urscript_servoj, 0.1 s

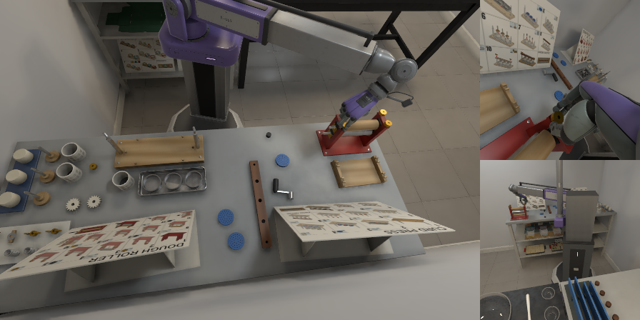R joints -71 93 313 -33 -110 114, 393 676 1039, 0 0 -100, 64 -76 0, 17, tips 14 29 122, 24 60 122, 6 63 123, -8 29 64, -17 31 56. Torso joints 696. Base. Camera 933 317 1705, -44 -1 -90, -16 98 7
servoj([-1.2355, 1.6278, 0.313, -0.5820, -1.9283, 1.9818])
rq_move(208)
set_thumb([0.014, 0.029, 0.122])
set_index([0.024, 0.060, 0.122])
set_middle([0.006, 0.063, 0.123])
set_ring([-0.008, 0.029, 0.064])
set_little([-0.017, 0.031, 0.056])
set_torso([0.696])
set_base([0.000, 0.000, 0.0000])

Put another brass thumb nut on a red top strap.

servoj([-1.2443, 1.6294, 0.292, -0.6239, -1.8189, 1.8122])
rq_move(205)
set_thumb([0.013, 0.029, 0.122])
set_index([0.024, 0.061, 0.122])
set_middle([0.006, 0.064, 0.123])
set_ring([-0.009, 0.029, 0.064])
set_little([-0.018, 0.031, 0.056])
